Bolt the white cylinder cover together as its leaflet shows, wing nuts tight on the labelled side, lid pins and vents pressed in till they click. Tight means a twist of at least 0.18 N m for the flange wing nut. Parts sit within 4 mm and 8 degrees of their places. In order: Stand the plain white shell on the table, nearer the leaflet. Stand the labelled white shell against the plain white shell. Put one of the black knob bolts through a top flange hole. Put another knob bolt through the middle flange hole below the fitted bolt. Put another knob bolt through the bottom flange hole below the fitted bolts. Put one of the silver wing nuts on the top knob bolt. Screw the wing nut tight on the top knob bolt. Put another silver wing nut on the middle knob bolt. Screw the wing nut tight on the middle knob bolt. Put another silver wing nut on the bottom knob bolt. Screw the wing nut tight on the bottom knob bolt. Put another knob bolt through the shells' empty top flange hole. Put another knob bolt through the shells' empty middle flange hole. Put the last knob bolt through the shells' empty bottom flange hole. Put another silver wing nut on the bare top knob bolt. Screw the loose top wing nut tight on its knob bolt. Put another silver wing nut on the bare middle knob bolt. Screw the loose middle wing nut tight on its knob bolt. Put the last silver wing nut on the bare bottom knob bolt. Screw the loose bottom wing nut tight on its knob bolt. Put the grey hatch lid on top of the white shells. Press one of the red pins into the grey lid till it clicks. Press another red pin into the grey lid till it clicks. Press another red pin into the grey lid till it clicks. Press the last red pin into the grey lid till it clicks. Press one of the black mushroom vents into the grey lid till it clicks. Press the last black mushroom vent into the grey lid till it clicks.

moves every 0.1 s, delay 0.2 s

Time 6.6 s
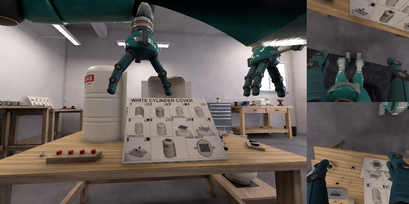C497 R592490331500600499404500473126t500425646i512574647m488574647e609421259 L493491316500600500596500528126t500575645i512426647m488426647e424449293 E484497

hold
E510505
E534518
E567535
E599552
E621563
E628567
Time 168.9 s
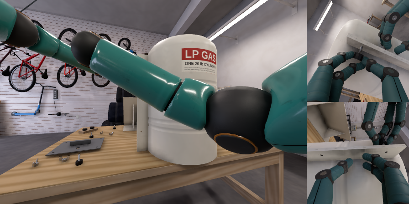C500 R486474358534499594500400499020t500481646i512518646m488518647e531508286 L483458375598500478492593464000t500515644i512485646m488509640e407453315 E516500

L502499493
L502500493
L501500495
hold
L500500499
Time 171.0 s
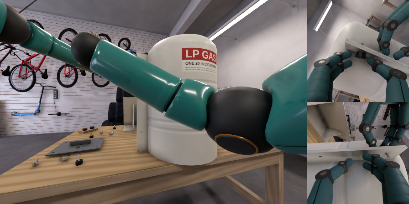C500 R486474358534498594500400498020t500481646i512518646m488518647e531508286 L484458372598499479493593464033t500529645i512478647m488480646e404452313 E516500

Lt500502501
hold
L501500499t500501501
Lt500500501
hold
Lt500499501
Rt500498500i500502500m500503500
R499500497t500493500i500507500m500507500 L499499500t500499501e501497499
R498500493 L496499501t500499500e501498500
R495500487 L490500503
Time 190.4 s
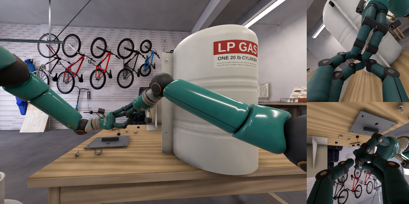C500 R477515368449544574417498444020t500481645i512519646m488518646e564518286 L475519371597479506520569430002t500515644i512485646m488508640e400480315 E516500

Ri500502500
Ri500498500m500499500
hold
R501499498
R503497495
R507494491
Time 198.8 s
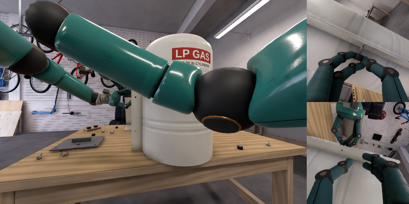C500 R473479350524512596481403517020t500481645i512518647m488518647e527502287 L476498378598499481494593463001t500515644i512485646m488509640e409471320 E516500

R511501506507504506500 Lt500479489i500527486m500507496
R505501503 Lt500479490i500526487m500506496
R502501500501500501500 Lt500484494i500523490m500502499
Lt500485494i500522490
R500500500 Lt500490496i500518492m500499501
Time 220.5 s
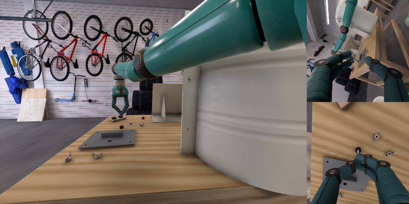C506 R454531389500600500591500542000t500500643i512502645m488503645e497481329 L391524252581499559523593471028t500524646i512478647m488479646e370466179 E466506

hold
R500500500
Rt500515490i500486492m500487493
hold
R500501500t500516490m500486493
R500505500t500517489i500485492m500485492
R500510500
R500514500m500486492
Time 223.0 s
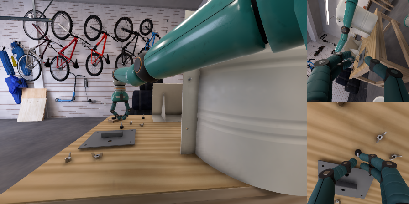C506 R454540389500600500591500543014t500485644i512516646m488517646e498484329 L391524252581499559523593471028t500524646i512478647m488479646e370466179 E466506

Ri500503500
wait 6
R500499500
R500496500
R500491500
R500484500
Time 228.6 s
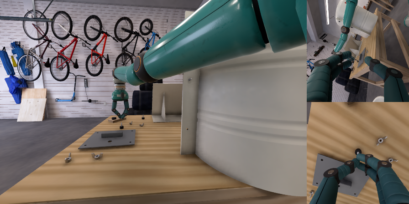C506 R454537389500600500583500556000t500497644i512504646m488504646e497484329 L391524252581499559523593471028t500524646i512478647m488479646e370466180 E466506

R500481500i500481489
R500487500
R500494500m500482490
Rt500521486
hold
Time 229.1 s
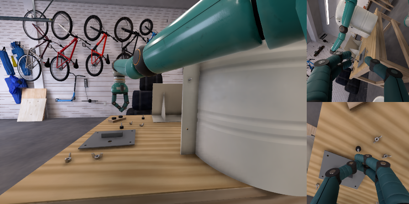C506 R454528389500600500583500556000t500502642i512501644m488501644e497480329 L391524252581499559523593471028t500524646i512478647m488479646e370466180 E466506

R500500500
Rt500521485
Rt500520486
Rt500510492i500492494m500491494
Rt500489501i500510501m500510501
Rt500478503i500522502m500518501
Rt500476504m500520502
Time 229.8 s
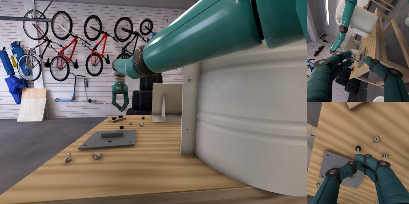C506 R454528389500600500583500556000t500501642i512501644m488501644e497479329 L391524252581499559523593471028t500524646i512478647m488479646e370466180 E466506

Rt500481503i500516502m500517502
Ri500507501
hold
hold
hold
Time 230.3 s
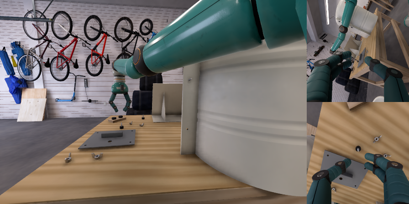C506 R454528389500600500583500556031t500475645i512524646m488523646e497479329 L391524252581499559523593471028t500524646i512478647m488479646e370466180 E466506

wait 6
R501502500500497500500
R502506500500492500500
R503511500500485500500
R504514500500480500500
R504513500500482500500
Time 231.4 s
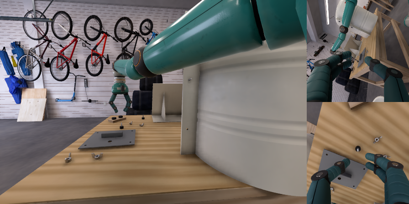C506 R454529389500600500580500560034t500474645i512524647m488525646e497481329 L391524252581499559523593471028t500524646i512478647m488479646e370466180 E466506

R503510500500486500500
R502505500500493500500
hold
hold
R497503500
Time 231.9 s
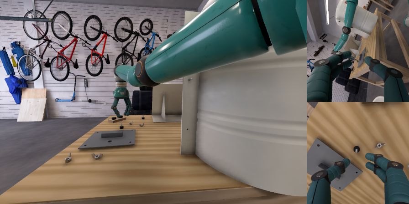C506 R456535389500600500560500580034t500474645i512524647m488525646e499488329 L391524252581499559523593471028t500524646i512478647m488479646e370466180 E466506

R495506500t500505499i500496499m500496499
R495511500t500502500i500498500m500498500
R496515500t500506499i500495499m500495499
R498518500t500499500i500501500m500500501
R499518500
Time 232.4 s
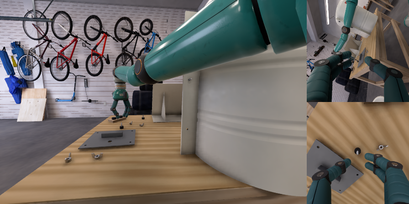C506 R455538389500600500560500580029t500477645i512522646m488523646e498486329 L391524252581499559523593471028t500524646i512478647m488479646e370466180 E466506

R500515500t500498501
R500510500
hold
hold
hold
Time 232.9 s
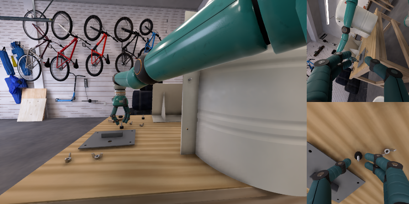C506 R454546389500600500560500580030t500476646i512523646m488523647e498486329 L391524252581499559523593471028t500524646i512478647m488479646e370466180 E466506

R500500500
R500498500t500505500i500497501m500495500
R500488500i500496501m500494500
R500478500t500506500i500495500m500494500
R500483500t500506500i500494500m500494500
R500494500t500506500i500494500m500494500
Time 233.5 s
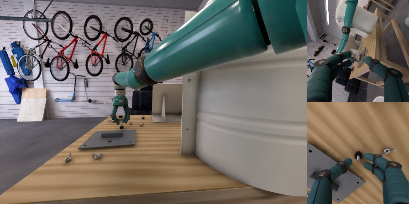C506 R454544389500600500560500580024t500480646i512521647m488519647e498486329 L391524252581499559523593471028t500524646i512478647m488479646e370466180 E466506

Rt500506500i500494500m500494500
Rt500506500i500494500m500494500
Rt500506500i500494500m500494500
Rt500506500i500494500m500494500
Ri500494500m500495500
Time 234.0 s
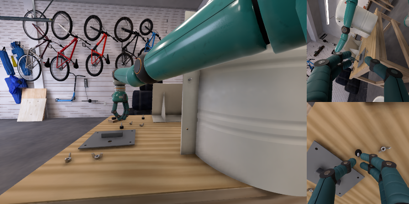C506 R454540389500600500560500580006t500489646i512513647m488511647e498485329 L391524252581499559523593471028t500524646i512478647m488479646e370466180 E466506

Rt500503499i500497499m500496499
R500498500t500513494i500490495m500489495
R500495500t500518490i500486493m500485492
R500491500t500527482i500479488m500478487
R500487500t500523485i500482490m500480489
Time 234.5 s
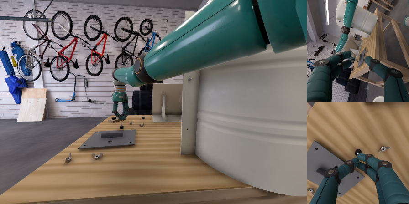C506 R454539389500600500560500580000t500496645i512505646m488504647e498485329 L391524252581499559523593471028t500524646i512478647m488479646e370466180 E466506

R500482500t500521486i500483491
R500479500t500519488i500484492m500483491
R500481500
R500487501t500517489i500486493m500485492
R500494500t500516490i500487493m500486492
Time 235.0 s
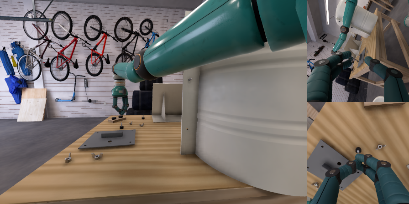C506 R454531389500600500560500580000t500500643i512503645m488501645e497482329 L391524252581499559523593471028t500524646i512478647m488479646e370466180 E466506

hold
R500501500
Ri500486493
hold
hold
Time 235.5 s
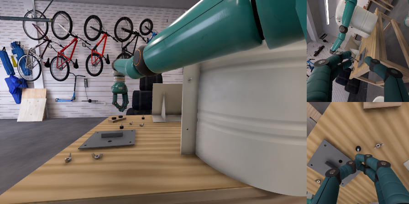C506 R454528389500600500560500580000t500500643i512503645m488501645e497479329 L391524252581499559523593471028t500524646i512478647m488479646e370466180 E466506

Rt500515491i500488494m500487493
Rt500503496i500498497m500498497
Rt500485501i500513500m500514500
Rt500476502i500519501m500521501
Rt500477503i500520502m500520502
Ri500513502m500513502
Ri500506501
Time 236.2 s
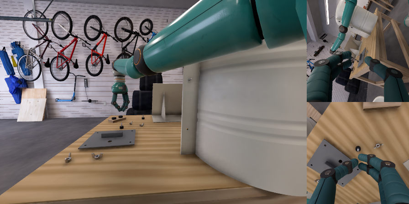C506 R454528389500600500560500580008t500487644i512512645m488512645e497479329 L391524252581499559523593471028t500524646i512478647m488479646e370466180 E466506

Rm500503500
hold
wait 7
R500501500 L500501500
R500508500499500500500e499511501 L500507500e501513491
R500518500e499526502 L500516500e501526485
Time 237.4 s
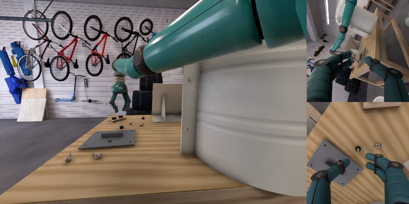C506 R454528389500600500560500580034t500474645i512525647m488525647e497479329 L391524252581499559523593471028t500524646i512478647m488479646e370466180 E466506

R500524500e499536502 L499522500499500500500e501531487
R500522501e498536502 L499522501e500530491
R500521500e498536502 L500521500e500528492
R500513500e498529502 L500513500501500501500e501520492
R500503500e499514500 Le501510494
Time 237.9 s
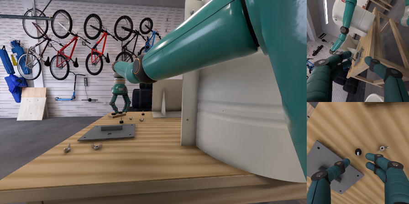C506 R454530390500600499560501580034t500474645i512525647m488525647e497484330 L391526252581499559523592470028t500524646i512478647m488479646e370470175 E466506

Re500502500
hold
R500502499500500500500
R500501500
L500500500 E500582
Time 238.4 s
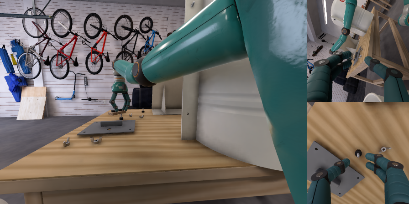C506 R454527389500600500560500580034t500474645i512525647m488525647e496488331 L391524252581499559522593471028t500524646i512478647m488479646e370471172 E466506

hold
hold
hold
hold
hold
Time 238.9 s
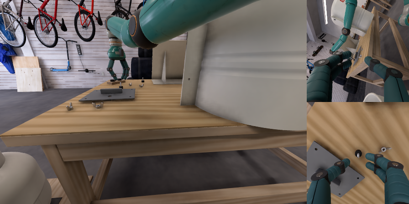C522 R454520389500600500560500580034t500474645i512525647m488525647e496481330 L391517251581499559522593471028t500524646i512478647m488479646e370464171 E466522

R500504500
R500508500t500505499i500496499m500496499
R499514500500500499500t500502500i500498500m500498500
R499517501t500507499i500495499m500495499
R500519500t500499500i500500501m500500501
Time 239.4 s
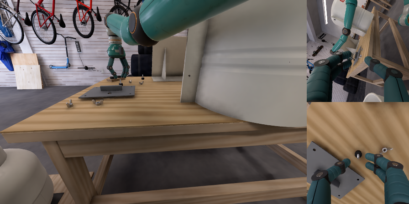C523 R454522389500600500560500580030t500476645i512523646m488524646e496482330 L391516251581499559522593471028t500524646i512478647m488479646e370464171 E466523

R500519500i500501500
R500515500t500497501
R500510500i500501500
hold
R500502500
